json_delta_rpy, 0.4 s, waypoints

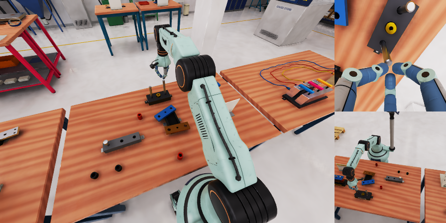R 683 -23 185, 5 0 -100, 100 -1 5, 8, tips 0 -12 146, 10 6 147, -10 6 147. Base. Head -20 52. Camera 40 184 658, 58 -21 -78, -35 -94 0

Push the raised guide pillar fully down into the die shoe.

{"arm": {"position": {"x": 0.0, "y": -0.3, "z": -0.7}, "grip": 0.00, "thumb": {"thumb_x": 0.0, "thumb_y": 4.2, "thumb_z": 0.5}, "index": {"index_x": -4.8, "index_y": -3.0, "index_z": -0.1}, "middle": {"middle_x": 5.1, "middle_y": -3.0, "middle_z": -0.1}}, "base": {"forward": 0.0, "left": 0.1, "turn_left": 0.0}}
